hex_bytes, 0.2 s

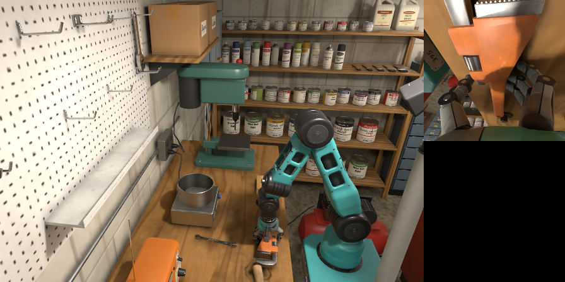R 222 870 902, 10 98 19, -98 7 18, 53, tips 0 -41 122, 19 42 123, 0 27 123, -19 24 123. Camera 892, 0 44 90, 100 0 0

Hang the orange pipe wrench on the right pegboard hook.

7F87FD7E2800800800A30800800800800800800800800800800800800
